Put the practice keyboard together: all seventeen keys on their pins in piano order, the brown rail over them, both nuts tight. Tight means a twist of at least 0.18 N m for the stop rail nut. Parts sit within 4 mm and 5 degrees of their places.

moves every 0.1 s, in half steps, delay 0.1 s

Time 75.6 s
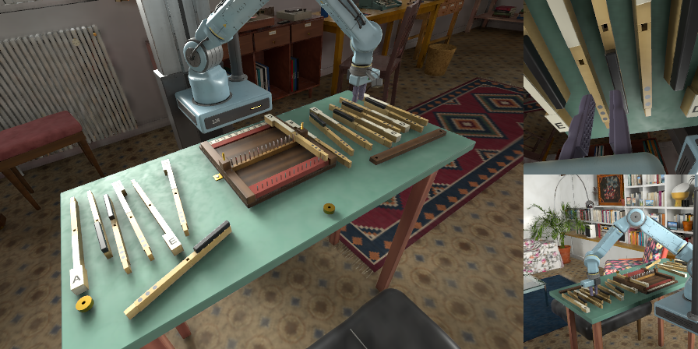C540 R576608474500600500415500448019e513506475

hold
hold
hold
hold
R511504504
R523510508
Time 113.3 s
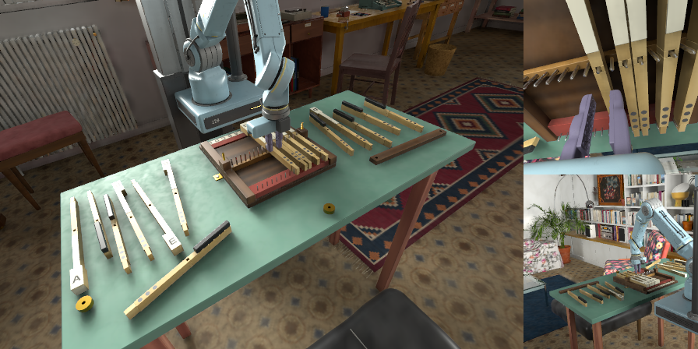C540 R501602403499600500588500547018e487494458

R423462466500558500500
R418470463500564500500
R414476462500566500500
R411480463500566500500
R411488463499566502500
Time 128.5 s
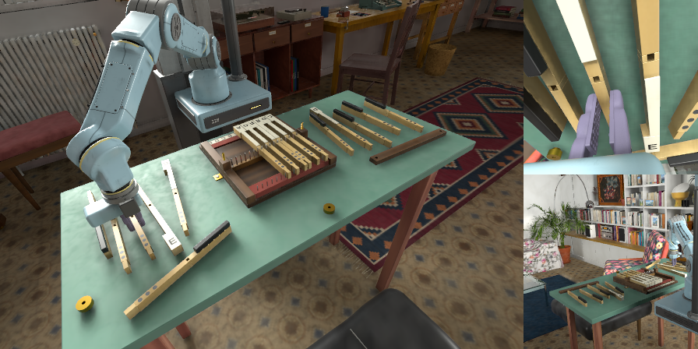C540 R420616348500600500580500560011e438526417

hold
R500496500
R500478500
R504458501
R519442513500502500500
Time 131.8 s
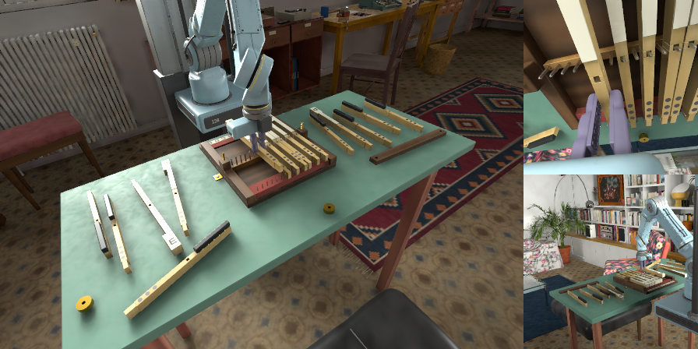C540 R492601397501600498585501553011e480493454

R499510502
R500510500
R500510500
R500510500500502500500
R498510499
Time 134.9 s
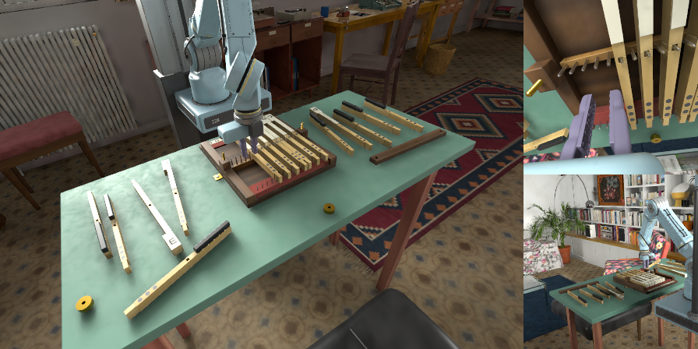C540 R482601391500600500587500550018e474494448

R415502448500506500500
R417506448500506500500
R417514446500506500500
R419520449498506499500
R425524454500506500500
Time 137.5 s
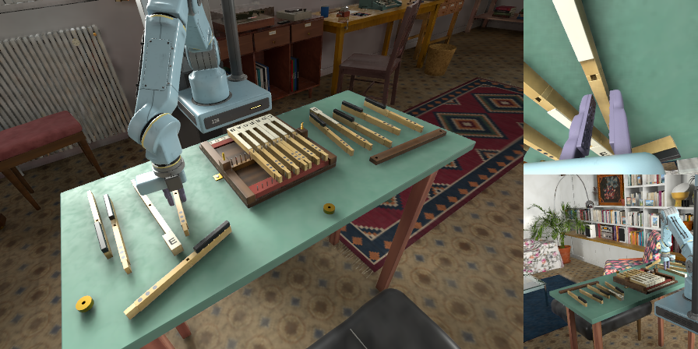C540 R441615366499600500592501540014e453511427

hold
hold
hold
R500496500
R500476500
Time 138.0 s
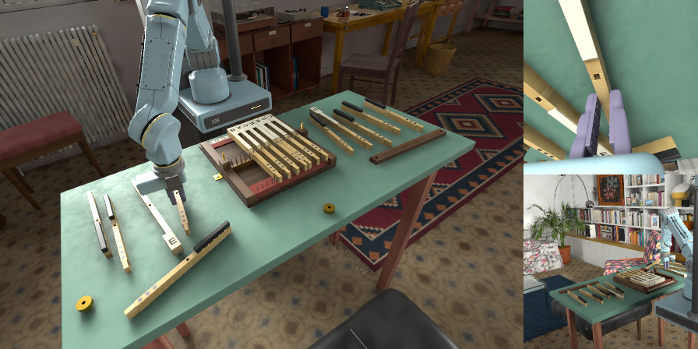C540 R441615366500600500592500540011e453511427

R503452503e510474519
R522436515500498500500
R545432527500496500500
R567438539498494499500
R580448548498492499500
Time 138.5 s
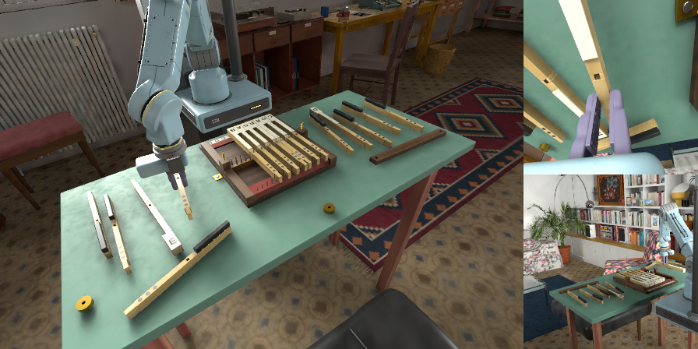C540 R450599371500600499591500542011e458500436

R587452553498492499500
R586456555500492500500
R588468556500492500500
R592484557498492499500
R590508556498492499500
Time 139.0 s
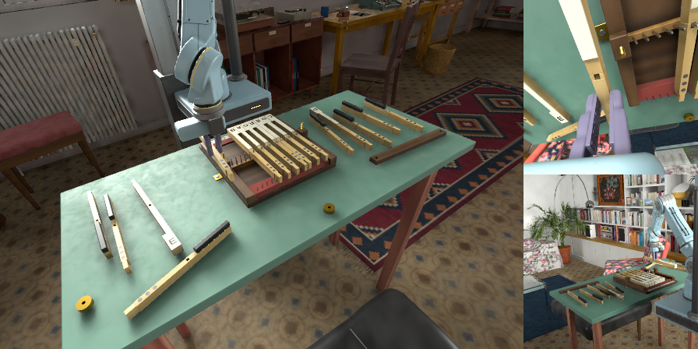C540 R474590386501600497587501549011e469489451

R583526552499492497500
R563538538501494498500
R540536525500496500500
R519526511
R507516505
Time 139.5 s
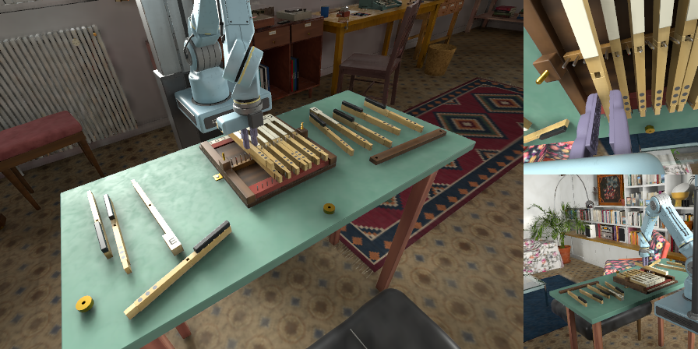C540 R488598396501600497585500553011e476490454

R500506500
hold
hold
R500500500502500501500
R501502498504500501500
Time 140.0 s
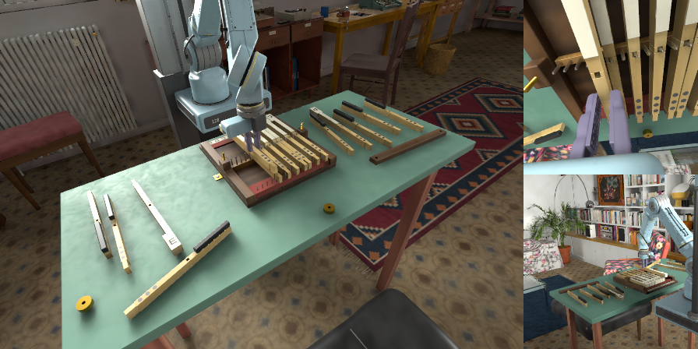C540 R489599396501600497585500553011e476491453

R499504497504498501500
R499508497
R500510500
R500510500500502500500
R500510500
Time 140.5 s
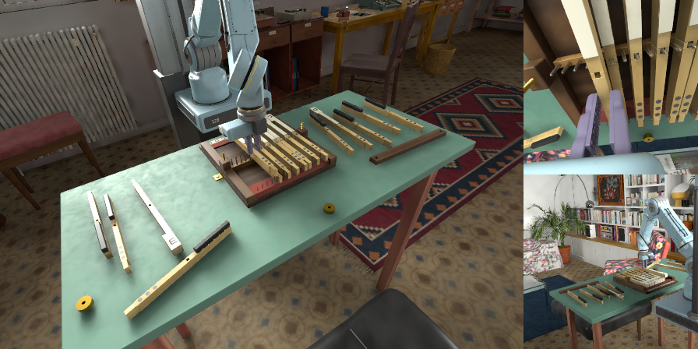C540 R489601395501600499585500553011e477493452

R500510500500502500500
R500510500
R500510500503500503500
R500512500
R500512500503500503500
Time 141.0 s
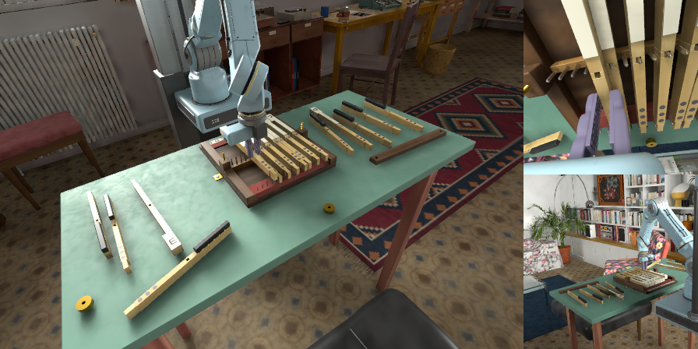C540 R489604395499600500585500553011e478495450

R500510500504500501500
R501508498
R500508500
R500504500
hold
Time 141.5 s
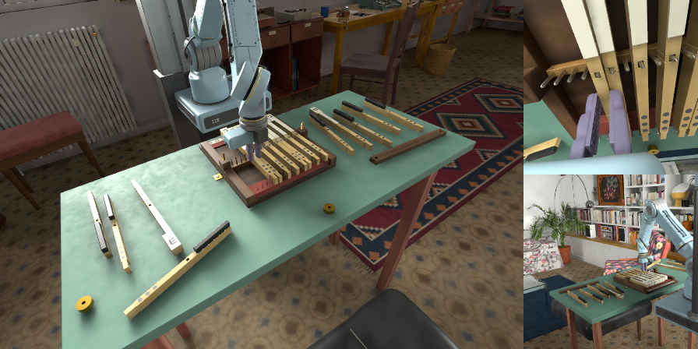C540 R489606395499600502585500553011e479496449

hold
R500500500500500500510
R500500500500500500507
hold
R502486501
R505464504
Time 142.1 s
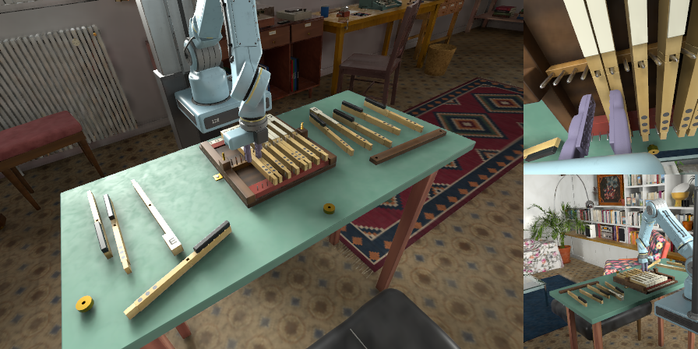C540 R489605395499600502585500553019e479496449

R528460517
R562476535500502500500e534488540
R586494551
R593500555498502499500
R595502556498504499500
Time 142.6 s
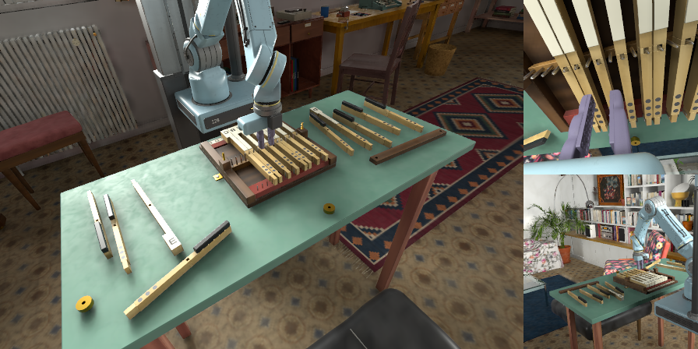C540 R503600404499600502586500552019e487493459

R597504555
R597504555500502500500
R595504556498502499500
R595504556498502499500
R596506557
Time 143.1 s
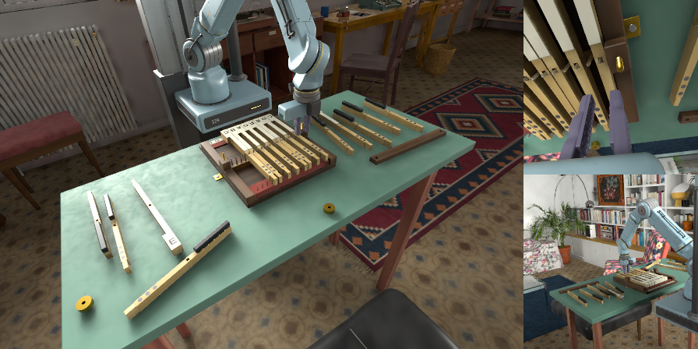C540 R529601419499600501587500549019e500495470

R591514554500502500500
R588526551498502499500
R576530543498502499500
R558526534
R537518522501502498500
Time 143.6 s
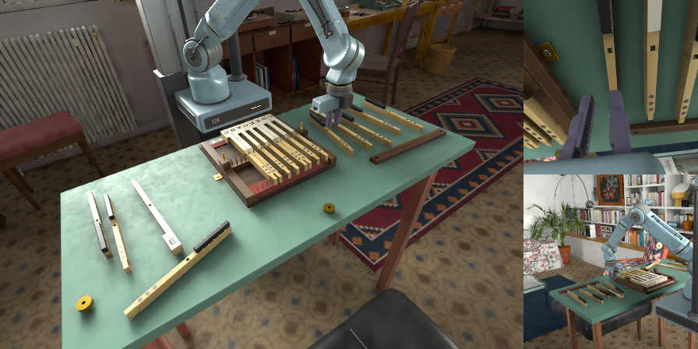C540 R552606432499600500588501548019e512503478

R519510511
R507504505
hold
hold
hold
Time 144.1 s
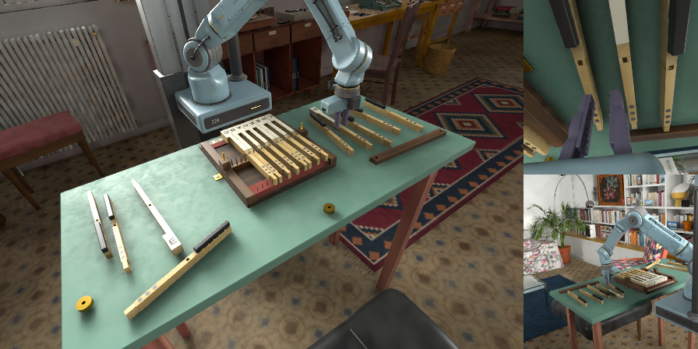C540 R556608435500600500588500547019e513504479

R513502505
R526506511500502500500
R532516516
R531522515
R518528509
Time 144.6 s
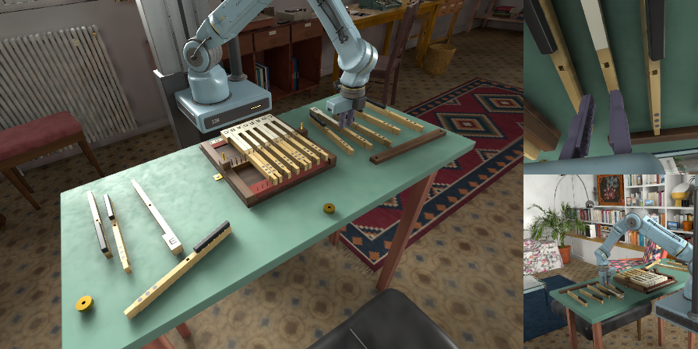C540 R562611437500600500589500546019e517508480

R508530503
R500524500
R500514500
hold
hold
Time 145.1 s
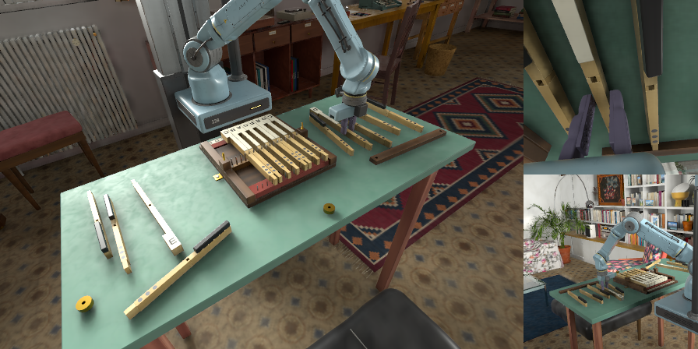C540 R563616438500600500589500547019e519511480

R500500500500502500481
hold
hold
hold
hold
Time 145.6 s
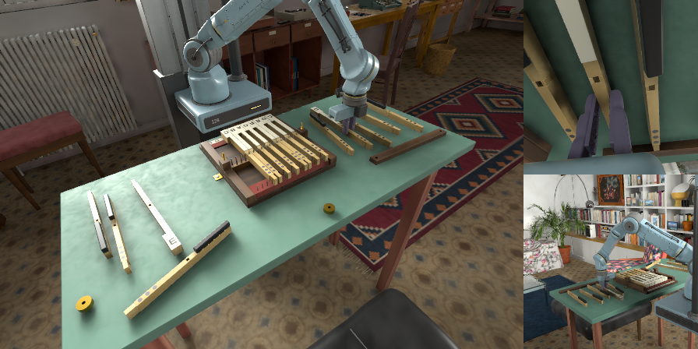C540 R563616438500600500589500546012e519511480

hold
R500496500
R500476500e498488512
R496454499
R479438488500498500500
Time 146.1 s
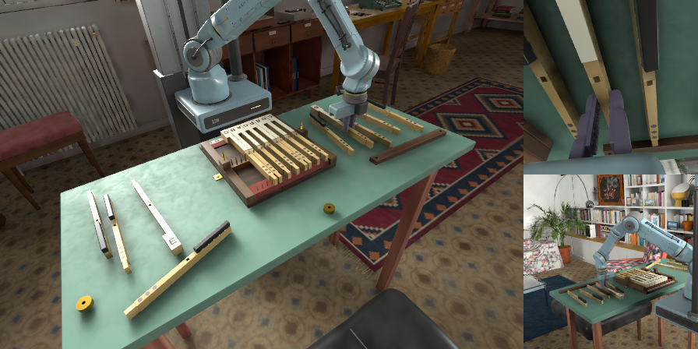C540 R562609438500600500589500546011e518508482

R456432473
R435438461500498500500
R421450454
R414456449500498500500
R412458449500496500500
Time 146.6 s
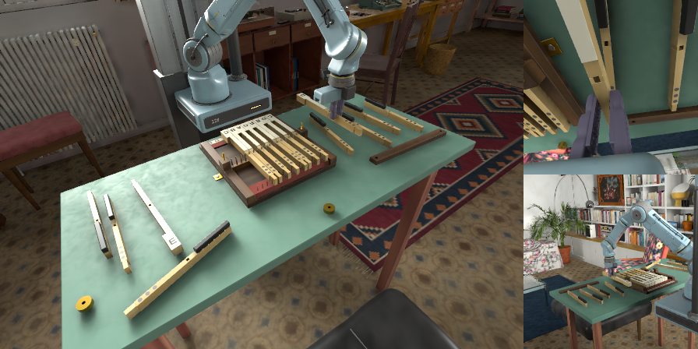C540 R545596428500600500588500547011e504495478

R408466447
R407476445497498501500
R407492445498498499500
R407504447500496500500
R407510447
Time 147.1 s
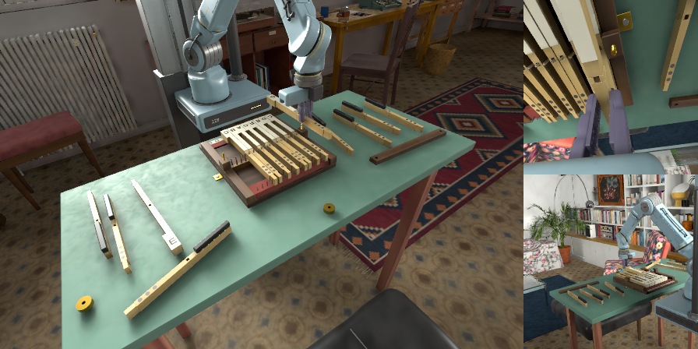C540 R519591413501600499586500550011e491489469

R407514447500498500500
R405516446500498500500e464504459
R405514444500498500500e464508459
R410514448498498499500
R413514451498498499500
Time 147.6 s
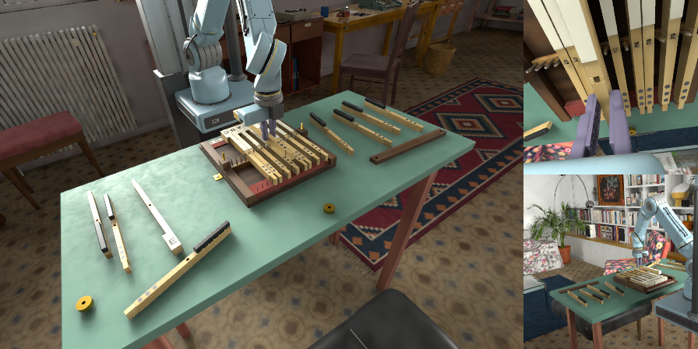C540 R494595398501600499585500552011e480490457

R432516460
R453518472500498500500
R475518487
R491512495
hold
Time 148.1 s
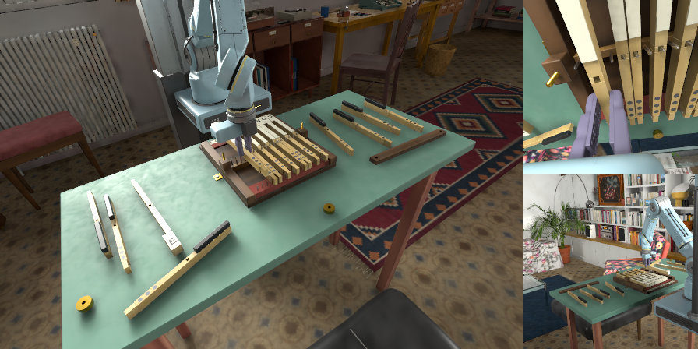C540 R483600392501600498585500553011e475493450

hold
R500500500
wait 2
R500502500
R499504502
R499508502
R500510500
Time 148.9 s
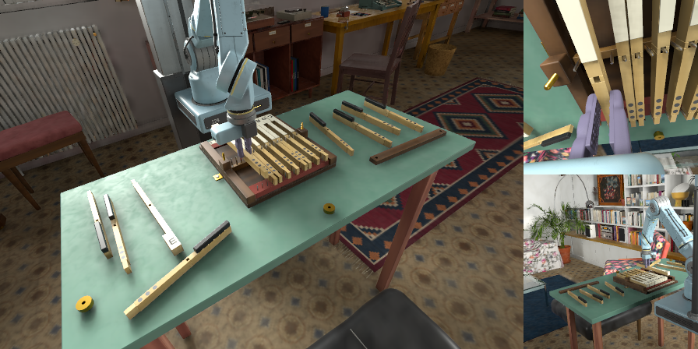C540 R483601392501600498585500553011e475493450

R501510498
R500510500
R500510500
R500510500500502500500
R498510499
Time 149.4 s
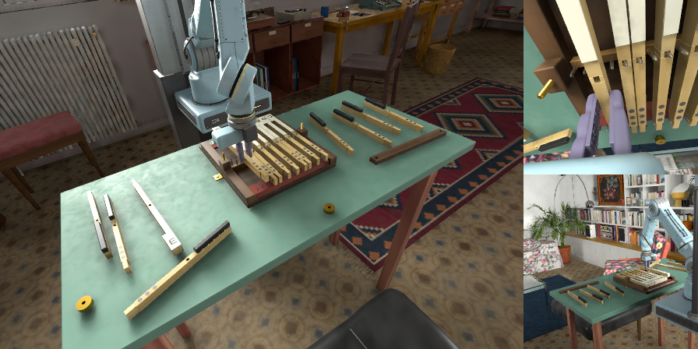C540 R483604392501600498585500553011e475495449

R498510499
R500512500
R500512500502500501500
R500510500
R500510500501500503500
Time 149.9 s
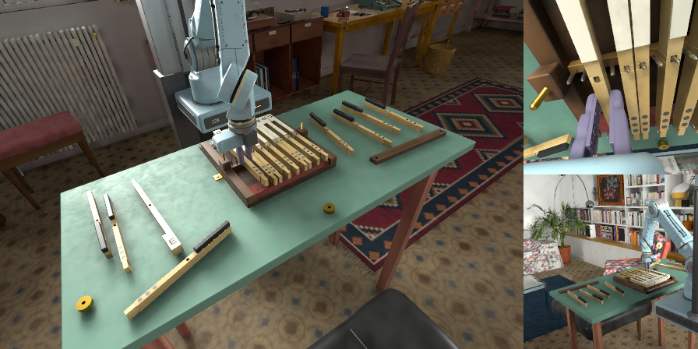C540 R483607392501600499585500552011e476496447

R500510500
R500508500
R500506500
hold
hold
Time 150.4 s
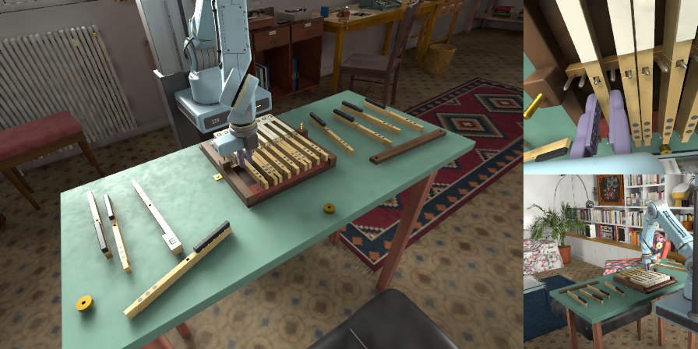C540 R483609392500600499585501552011e477498446

R500502500500500500510
R500502500500500500507
hold
hold
hold
R500486500
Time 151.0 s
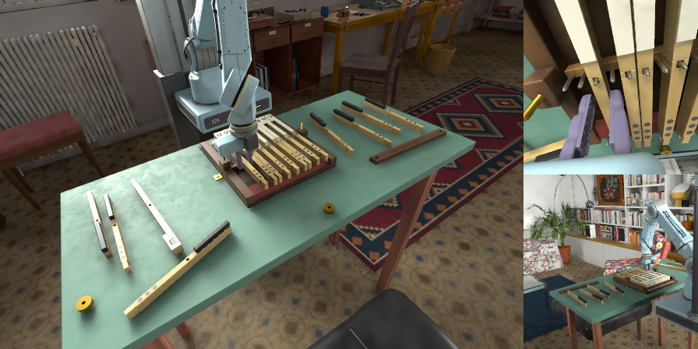C540 R483609392500600499585501552019e477498446

R502466501
R494442498500512500500
R481428493500528500500
R469438491500544500500
R460466487500556500500
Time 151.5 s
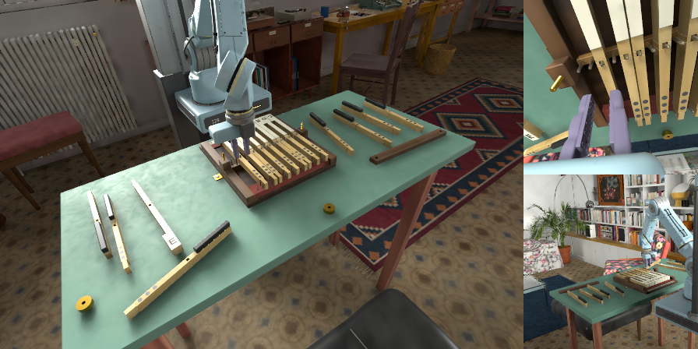C540 R479595391500600499594500535019e474491452

R455490484500564500500
R453498483500566500500
R454500485500564500500
R454502485500566500500
R452504485500566500500e512516485
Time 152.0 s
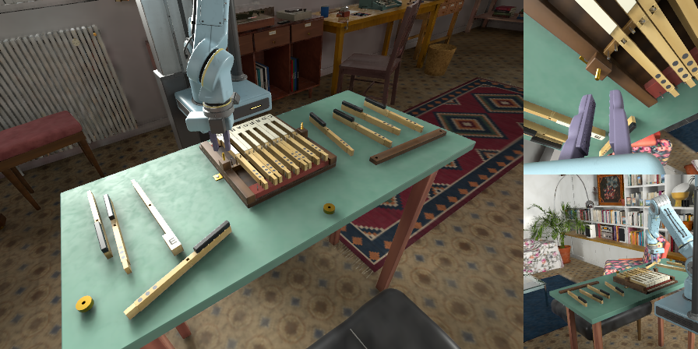C540 R467593387500600499597500475019e474493450

R452508485500564500500e513520483
R454512485500564500500e508522479
R454514485499564502500e504524478
R454514485499566502500e504524476
R454516485500566500500e505528474
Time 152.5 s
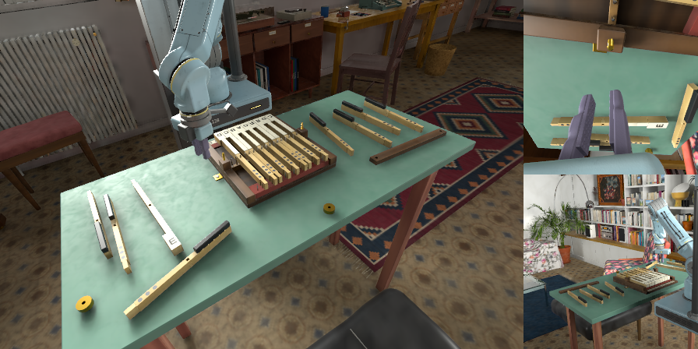C540 R455596383500600500569500428019e477498445

R452516485500564500500
R452516485500564500500
R454516485500564500500
R454516485500564500500
R454516485500564500500
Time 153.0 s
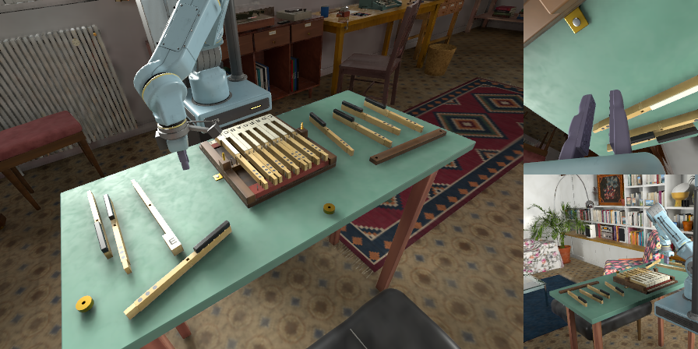C540 R443600379500600500514500401019e477507438

R454516485499564502500
R454516485499564502500
R454516485500564500500
R454514485500562500500
R456514486500562500500
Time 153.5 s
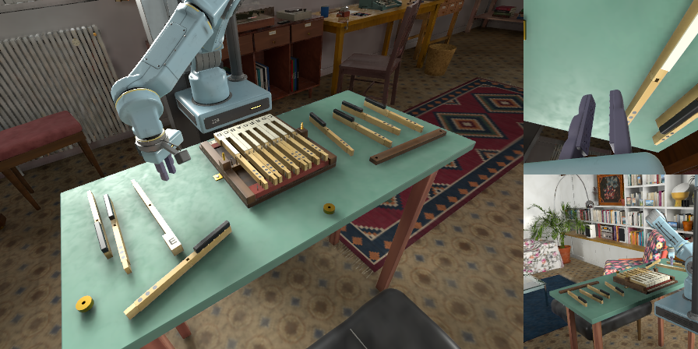C540 R430605375500600500455500411019e476517430

R462514488500552500500
R470512489497540501500
R481508495499528502500
R491504497500514500500
R496502499500506500500
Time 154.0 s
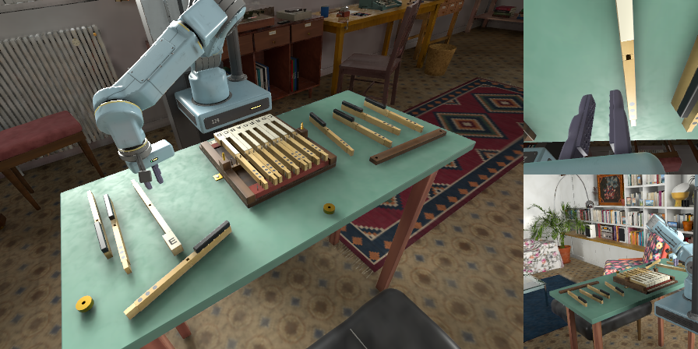C540 R422607372500600500424500435019e474523425

hold
R500500500
hold
hold
R497502497
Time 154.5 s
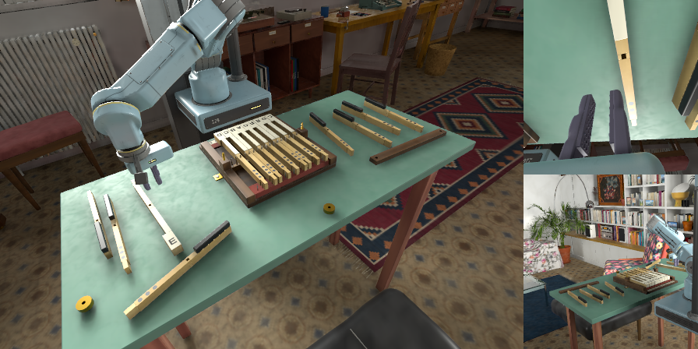C540 R422608372500600500423500436019e474524425

R489504490
R479506482
R475508476
R478516479
R487526489
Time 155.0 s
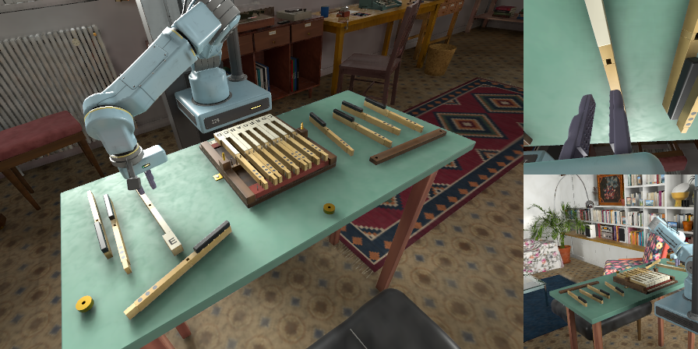C540 R417609367500600500423500436019e469527422

R495528496
R499524497498502499500e501520492
R500518500e502514494
R500512500500500500500e501510496
R500504500
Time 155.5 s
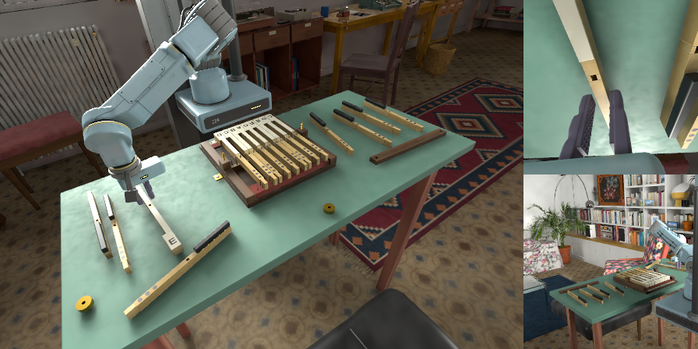C540 R416615366500600500423500437019e469532420

R500502500500500500481
hold
hold
hold
hold
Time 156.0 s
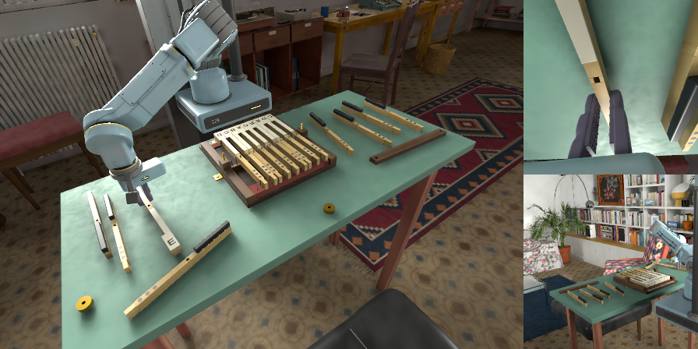C540 R416616366500600500423500437012e469532420

hold
hold
R500486500
R500462500
R508442503500488500500
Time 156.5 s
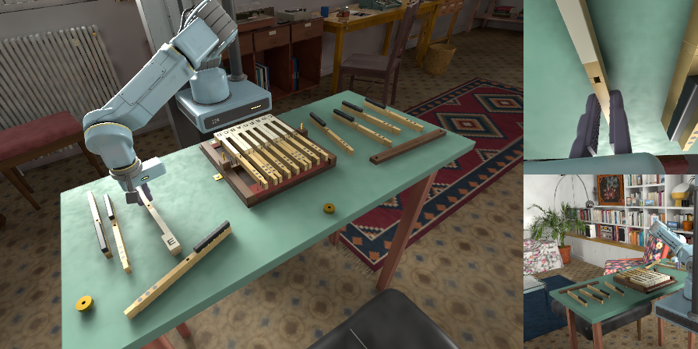C540 R416614366500600500423500437011e469530421

R523436508500468500500
R536444511500450500500
R544458514500438500500
R545470516502434501500
R549472518502432501500
